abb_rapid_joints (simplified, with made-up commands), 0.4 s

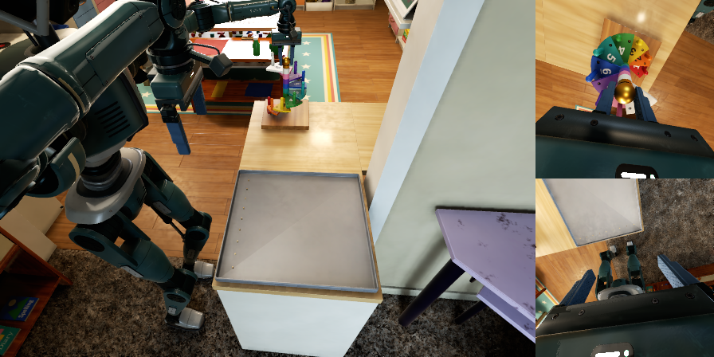R joints 129 38 -94 114 -53 96 -103, 331 -120 469, 0 0 -100, 0 -100 0, 110. L joints 80 69 -75 59 -96 93 -93, 471 584 261, 0 0 -100, -99 -12 0, 32. Torso joints 457. Base. Camera 531 -547 801, -10 67 -74, 99 10 -4
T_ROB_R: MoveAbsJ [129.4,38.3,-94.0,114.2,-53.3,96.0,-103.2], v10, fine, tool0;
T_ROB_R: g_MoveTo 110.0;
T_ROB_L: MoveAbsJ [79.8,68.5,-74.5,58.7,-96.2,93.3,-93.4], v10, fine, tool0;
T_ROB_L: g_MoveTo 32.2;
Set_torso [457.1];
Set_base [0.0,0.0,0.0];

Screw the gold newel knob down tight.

T_ROB_R: MoveAbsJ [129.4,38.2,-94.0,114.1,-53.4,96.0,-103.2], v10, fine, tool0;
T_ROB_L: MoveAbsJ [79.7,67.9,-74.4,57.8,-96.3,93.6,-143.5], v10, fine, tool0;
T_ROB_L: g_MoveTo 0.0;
Set_base [-0.1,-0.2,0.0];
